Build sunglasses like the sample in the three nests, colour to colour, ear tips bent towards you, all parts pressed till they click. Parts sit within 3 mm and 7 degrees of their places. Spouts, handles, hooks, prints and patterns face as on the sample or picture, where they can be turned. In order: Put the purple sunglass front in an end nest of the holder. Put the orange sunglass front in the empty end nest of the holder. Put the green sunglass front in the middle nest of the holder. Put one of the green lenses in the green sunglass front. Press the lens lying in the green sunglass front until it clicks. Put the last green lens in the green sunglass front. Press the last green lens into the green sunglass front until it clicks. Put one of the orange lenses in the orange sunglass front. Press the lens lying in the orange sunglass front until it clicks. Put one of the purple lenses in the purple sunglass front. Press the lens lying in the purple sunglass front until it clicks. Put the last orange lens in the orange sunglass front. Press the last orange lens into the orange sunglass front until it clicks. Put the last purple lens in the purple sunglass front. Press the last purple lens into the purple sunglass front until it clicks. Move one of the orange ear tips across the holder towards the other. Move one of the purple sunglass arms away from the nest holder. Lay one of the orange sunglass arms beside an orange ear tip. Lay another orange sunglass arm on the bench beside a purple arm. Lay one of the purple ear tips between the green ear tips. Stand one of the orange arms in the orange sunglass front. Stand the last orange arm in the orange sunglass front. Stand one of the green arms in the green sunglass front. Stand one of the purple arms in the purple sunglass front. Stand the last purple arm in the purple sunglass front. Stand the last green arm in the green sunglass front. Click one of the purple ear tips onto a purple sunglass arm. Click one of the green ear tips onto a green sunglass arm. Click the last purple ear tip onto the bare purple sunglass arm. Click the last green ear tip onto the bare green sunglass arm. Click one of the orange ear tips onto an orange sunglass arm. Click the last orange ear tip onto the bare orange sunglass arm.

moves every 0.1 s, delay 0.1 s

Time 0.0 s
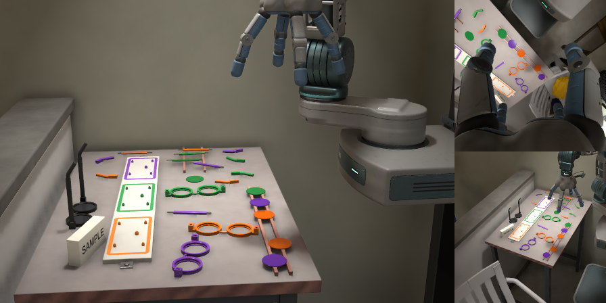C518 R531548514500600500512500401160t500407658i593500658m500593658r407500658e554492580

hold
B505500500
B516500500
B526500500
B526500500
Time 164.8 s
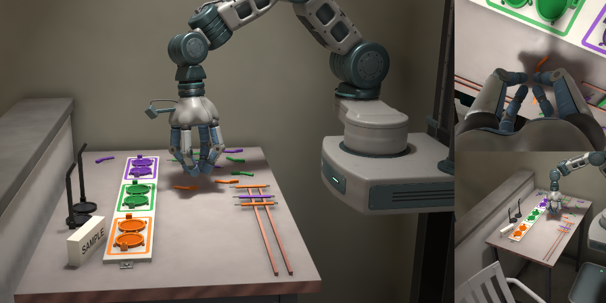C518 R481612567508599486529511595019t500481658i519500657m500519658r481500657e534516598

R452500539503485503500
R452500538503485503500
R451500538504485503500
R452499538504485503500
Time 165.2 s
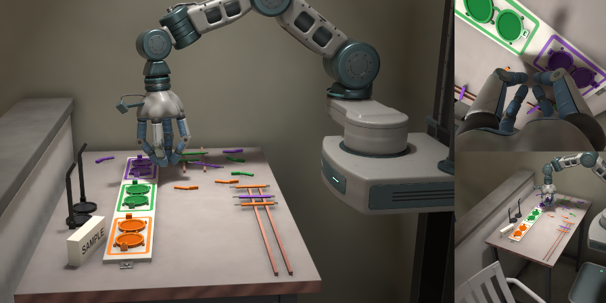C518 R461612583507599492507508599019t500481658i519500657m500519658r481500657e521524602

R452499538503485504500e469525508
R452500538503485504500
R452500538503485504500
R455500534503486504500
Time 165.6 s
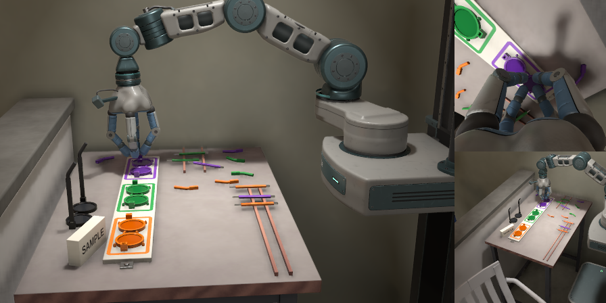C518 R441612600504600497485504599019t500481658i519500657m500519658r481500657e507534605

R461500530502488504500
R472499523502491503500
R482500514502494502500
R489500506
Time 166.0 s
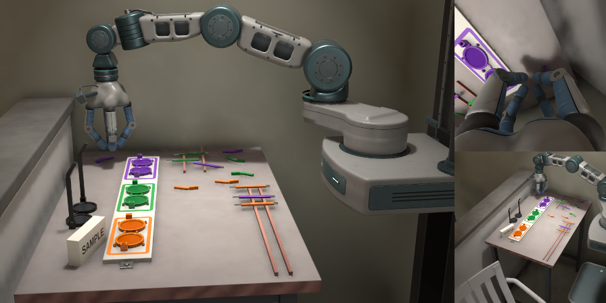C518 R427612611501600499470501595019t500481658i519500657m500519658r481500657e498541606

R494500503
R498500502500500501500
hold
R500499500
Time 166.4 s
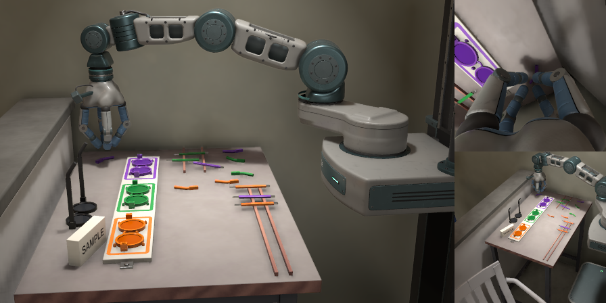C518 R425612613500600500468500595019t500481658i519500657m500519658r481500657e497542606

hold
hold
hold
R496508502
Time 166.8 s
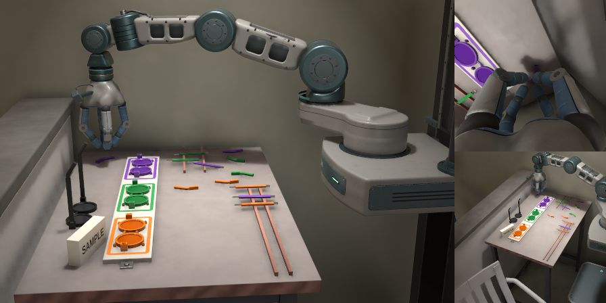C518 R425612613500600500468500595019t500481658i519500657m500519658r481500657e497542606

R492516504
R491520504500501500500
R493517503
R496513502
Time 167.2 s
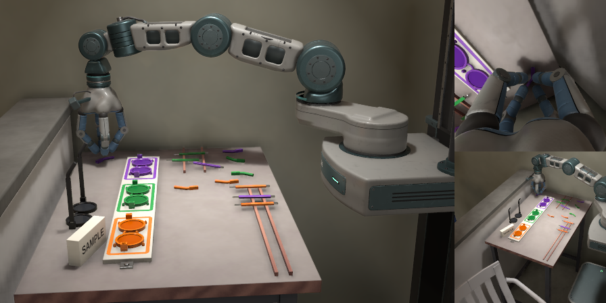C518 R422618614500600500469500595019t500481658i519500657m500519658r481500657e493546606

R499511501e498509501
R500507500
Rr497500502
Rr494500503
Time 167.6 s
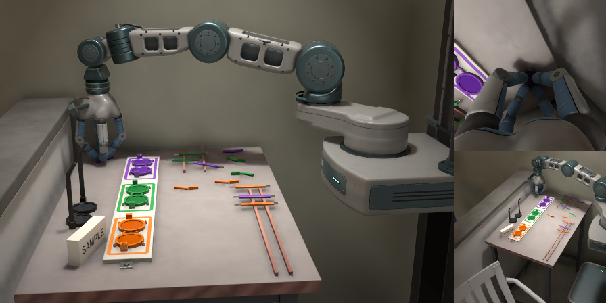C518 R422621614500600500469500595019t500481658i519500657m500519658r485500655e493548606

Rr493500504
Rr492500505
Rt500505500i495500500m500494499r498500503
Rm500494500r499500503
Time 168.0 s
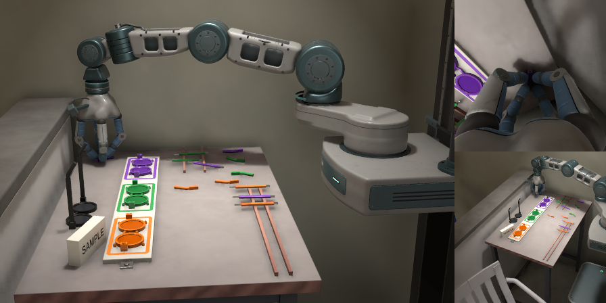C518 R421620614500600500469500595019t500481658i519500657m500519658r485500655e493548606

Rt500505500i495500500r500500502
Rt500505500i495500500m500495500r500500502
R500506499t500505500i495500500m500494500r501500502
Rt500506500i495500500m500494500r496500502
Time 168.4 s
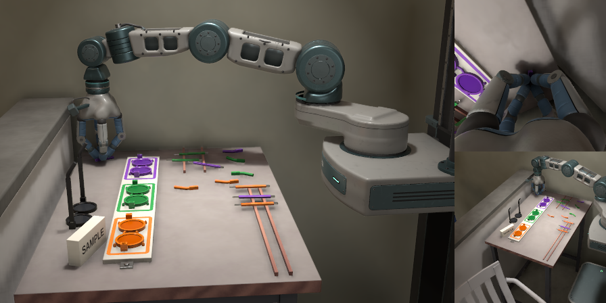C518 R422620614500600500470500595006t500487658i514500658m500513658r487500656e493548606

Rt500506499i494500499m500494499
Rt500506499i493500499m500494499
Rt500505497i494500497m500494497r501500500
Rt500506497i493500496m500493496r503500500
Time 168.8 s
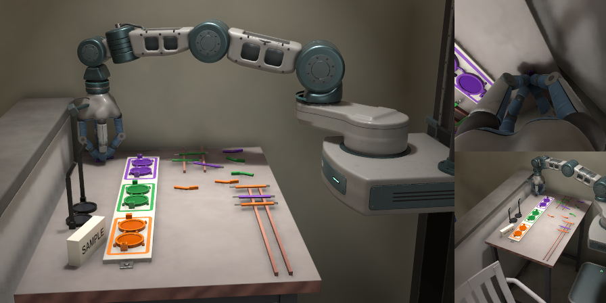C518 R422620614500600500469500595001t500489659i512500659m500510659r486500656e493548606

Rm500493496r504500500
hold
hold
R499500500
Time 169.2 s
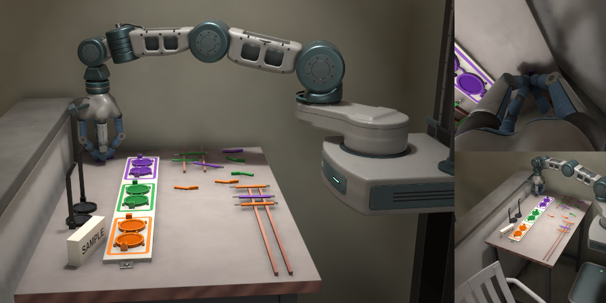C518 R422620614500600500469500595000t500490659i512500659m500509658r487500656e493548606

R501492500500498500500
R510485498500492500500
R521480497500486500500
R534482495500478500500
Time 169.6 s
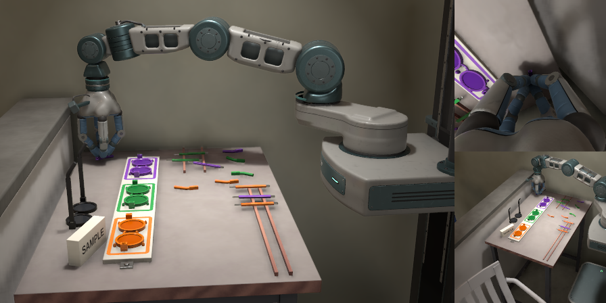C518 R424616614500600500462500593000t500490659i512500659m500509658r487500657e497543607

R543485493500472500500e543475508
R549488491499469500500e547476508
R551491491499467499500
R552495491500467499500
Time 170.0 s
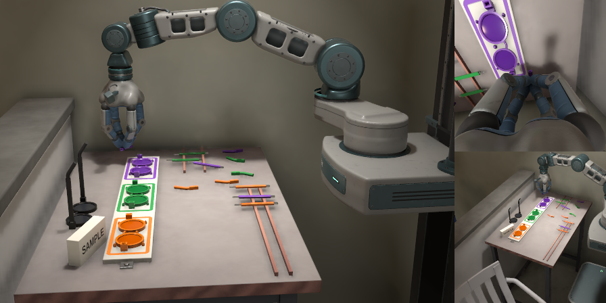C518 R442610611499600500430499571000t500490659i512500659m500509658r487500657e516532609

R553497491500467499500
R554498491500467499500
R553499491499467499500
R553499491499467499500
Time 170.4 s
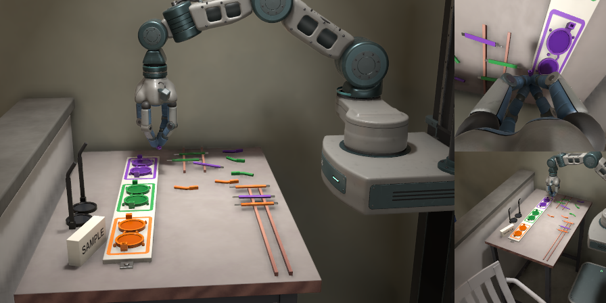C518 R464609607499600501405499530000t500490659i512500659m500509658r487500657e536521608

R553499492500467499500e544481495
R553500492500467499500e544483494
R553500491500467499500
R553502491500467499500
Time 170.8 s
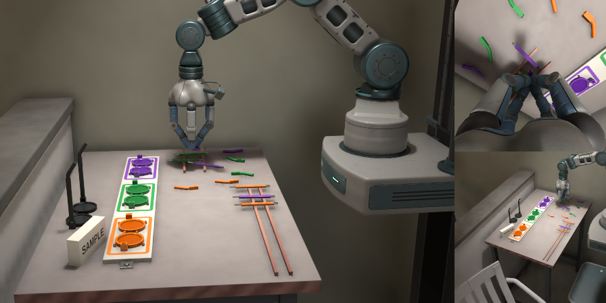C518 R486609603499600500401499483000t500490659i512500659m500509658r487500657e555513606

R552505491500467499500
R550510492500468499500
R545514493500470499500e523485498
R535515495500476499500e513488501
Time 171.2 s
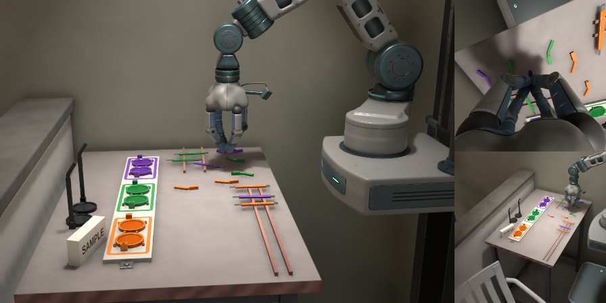C518 R507612600499600500420499440000t500490659i512500659m500509658r487500657e568506604

R524512496500483499500
R514507498500490499500
R508503499500495499500
hold
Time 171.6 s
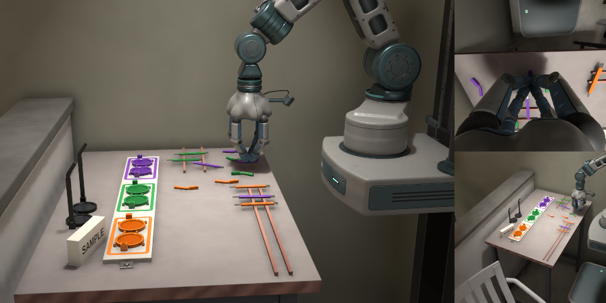C518 R516616598499600500435500424000t500490659i512500659m500509658r487500657e571504604

R501501500
hold
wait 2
R499504500500501500500
R499509500500503500500
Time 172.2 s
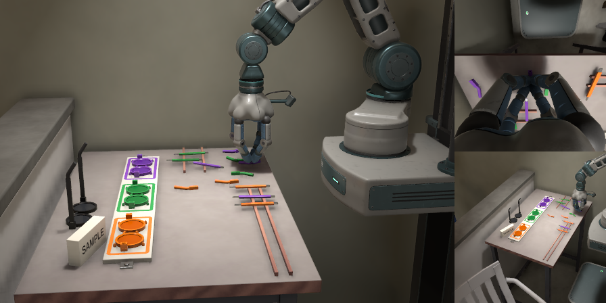C518 R517617598500600500435500424000t500490659i512500659m500509658r487500657e570504604

R498511501500504500500
R498510501500504500500
R499506500
R500503500i493500497
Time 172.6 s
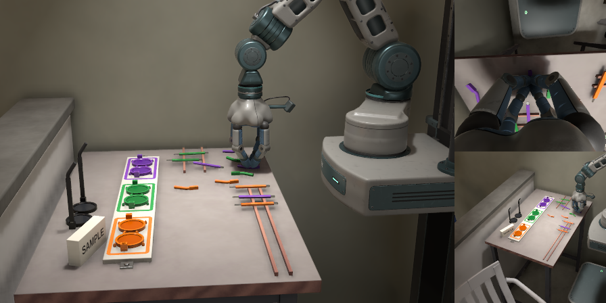C518 R516621599500600500432500427001t500490659i512500658m500510659r487500657e568505604

hold
hold
R500500500
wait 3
R500500500
hold
hold
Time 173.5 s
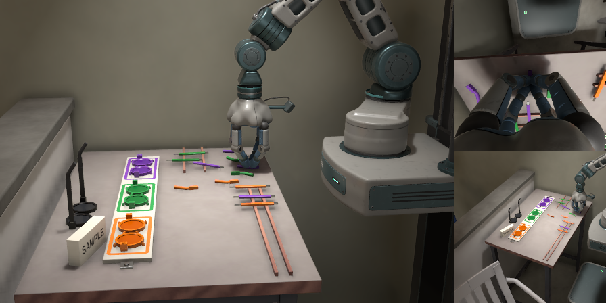C518 R516620599500600500431500427001t500490659i512500659m500510659r487500657e568505604

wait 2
Rt500501498i497500498m500497498r500500499
Rt500495499i503500499m500504499r497500500
Rt500491500i506500499m500509499r494500501
Rt500492500i506500499r495500501
Rt500495500
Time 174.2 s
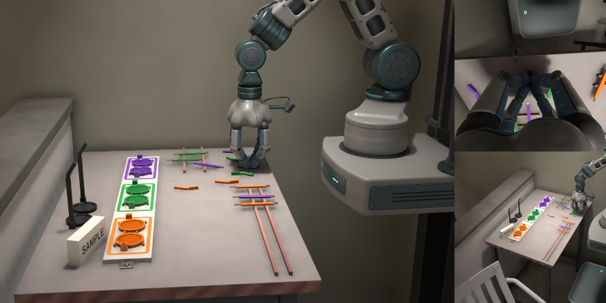C518 R516620599500600500431500427014t500483658i516500658m500516658r483500658e568505604

hold
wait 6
R500498500
R500494500
R500488500
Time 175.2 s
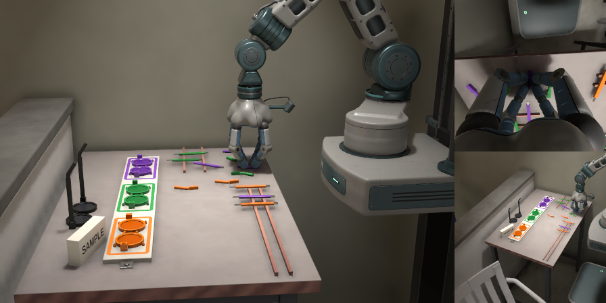C518 R516620599500600500432500427018t500481658i519500657m500519658r481500658e569505604

R500485500
R500489500
R500495500
R500498500
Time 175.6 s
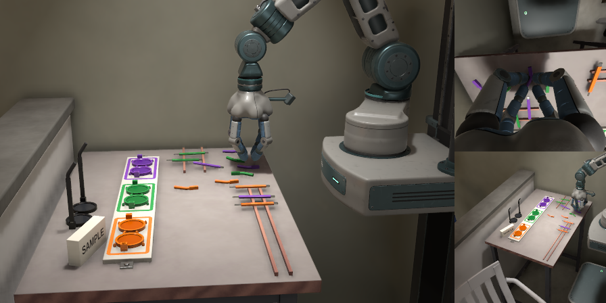C518 R516615599500600500431500427018t500481658i519500657m500519658r481500658e571503604

hold
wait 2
Rt500499500i501500501m500501500r499500500
Rt500488504i517500506m500513504r484500505
Rt500464507i549500507m500538507r444500506
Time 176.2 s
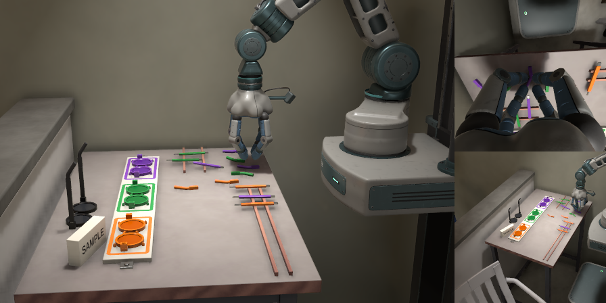C518 R516615599500600500432500427023t500479658i521500659m500521658r479500659e571503604

Rt500441504i586500492m500558504r418500495
Rt500443497i586500479m500561497r419500482
Rt500459493i558500478m500545493
Rt500480494i527500484r473500485
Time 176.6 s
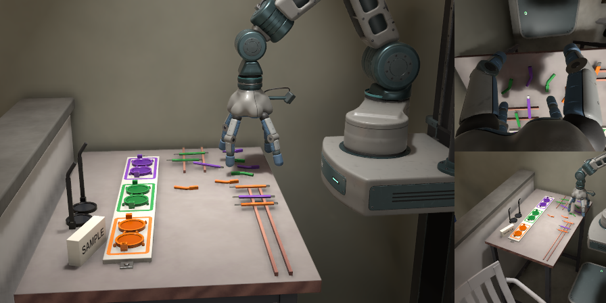C518 R516615599500600500431500427149t500415661i610500649m500583661r394500651e571503604

Ri513500490r486500490
Ri509500493r489500491
R500499498t500506499m500494499r492500493
R501496492t500511500m500488500
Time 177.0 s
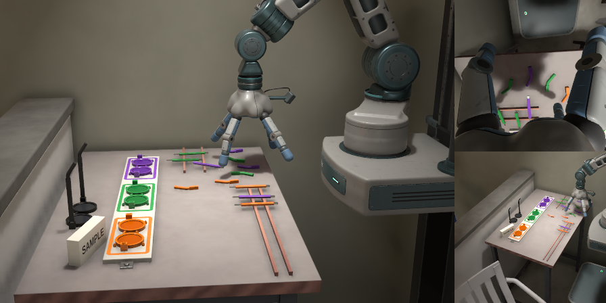C518 R516615598500600500431500427160t500408658i623500639m500592658r378500640e571503604

R501493484t500511500
R502489477t500511500m500489500
R502487474t500511499m500490499e502493498
R502488477t500510499m500490499e500492500
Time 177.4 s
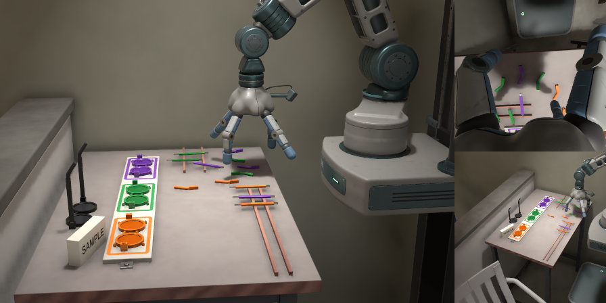C518 R517610590500600500431500427135t500424658i624500638m500578658r376500638e573501603

R501492482t500511500m500489500
R501496490t500512500m500488500
R501498496t500513500m500488500
Rt500512500m500488500
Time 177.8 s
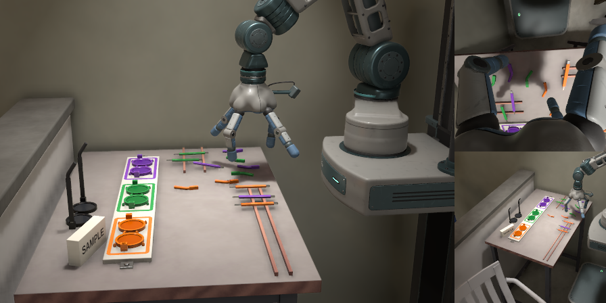C518 R518608585500600500432500427107t500438657i624500638m500565658r376500638e573500602

Rt500512500m500488500
Rt500512500m500488500
Rt500512500m500488500 B497500499
Rt500512500m500488500 B487500495
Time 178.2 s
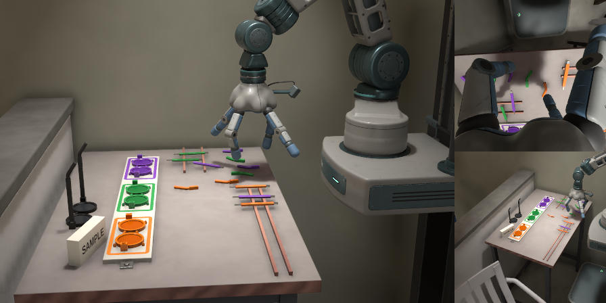C518 R518608585500600500431500427079t500453658i624500638m500551658r376500638e573500602

Rt500512500m500488500 B473500489
Rt500512500m500488500 B460501483
Rt500512500m500487500 B450501479
Rt500512500m500487500 B443501477
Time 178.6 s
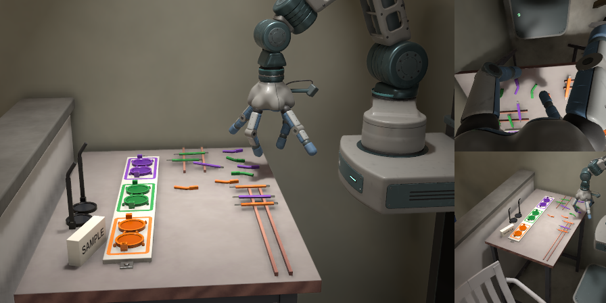C518 R535608591500600500428500430050t500468658i624500638m500537658r376500638e591500605

Rt500512500m500487500 B440501477
Rt500505500m500487500 B441501476
Rt500505500m500489500 B446501478
Rt500504500m500494500 B454501481
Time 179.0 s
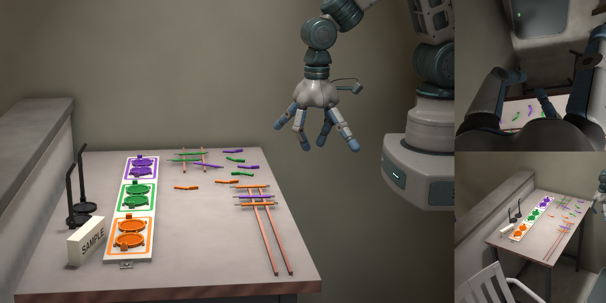C518 R562608597500600500423500436026t500477658i624500638m500522658r376500638e618500608

Rt500504499m500497498 B465501486
Rt500508497i498500502m500490495r502500502 B478500492
Rt500501500i500500499m500499500r500500499 B491500499
Rt500499501 B499500508
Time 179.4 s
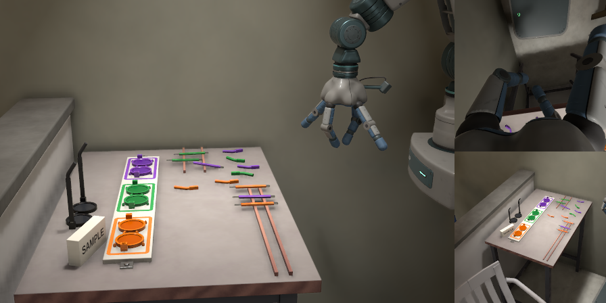C518 R573608600500600500422500438011t500484656i623500639m500515655r377500639e630500609

Rr499500499 B501500520
B501500534
R500500499 B500500545
B500500555
